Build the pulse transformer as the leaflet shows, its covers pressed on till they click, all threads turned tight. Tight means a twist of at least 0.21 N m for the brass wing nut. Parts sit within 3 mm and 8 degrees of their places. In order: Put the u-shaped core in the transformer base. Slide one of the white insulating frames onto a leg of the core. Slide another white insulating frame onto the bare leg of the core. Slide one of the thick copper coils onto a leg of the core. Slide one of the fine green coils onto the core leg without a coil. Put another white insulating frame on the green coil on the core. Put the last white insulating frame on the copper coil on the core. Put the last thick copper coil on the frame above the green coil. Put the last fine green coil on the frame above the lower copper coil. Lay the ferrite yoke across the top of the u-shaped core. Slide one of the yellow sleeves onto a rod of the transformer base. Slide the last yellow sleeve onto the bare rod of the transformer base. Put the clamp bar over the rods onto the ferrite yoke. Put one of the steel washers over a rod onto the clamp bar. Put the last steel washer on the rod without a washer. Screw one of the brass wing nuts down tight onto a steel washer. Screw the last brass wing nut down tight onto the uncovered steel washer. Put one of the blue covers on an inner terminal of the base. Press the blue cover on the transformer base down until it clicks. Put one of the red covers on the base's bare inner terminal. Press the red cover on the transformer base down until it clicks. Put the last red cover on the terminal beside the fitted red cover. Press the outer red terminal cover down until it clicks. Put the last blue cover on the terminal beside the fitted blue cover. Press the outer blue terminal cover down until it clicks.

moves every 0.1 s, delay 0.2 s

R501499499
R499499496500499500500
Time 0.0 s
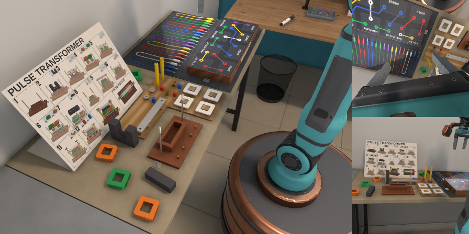C545 R520617511500600500508500400110

R496501491500498500500
R490504481500495500500
R484508470500493500500
R477512459500489500500
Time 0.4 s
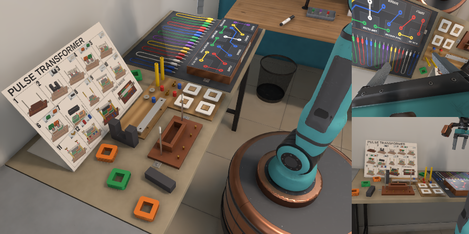C545 R519617510500600500509500400110

R471515450500487501500
R468516445500485501500
R467517442500485501500
R466517441500485500500
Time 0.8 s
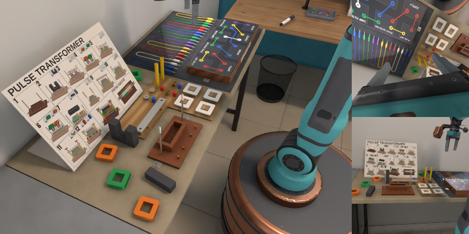C545 R510622494500600500523500403110

R466517440500484500500
R465517441499484501500
R466517441499484501500
R466518441499485501500
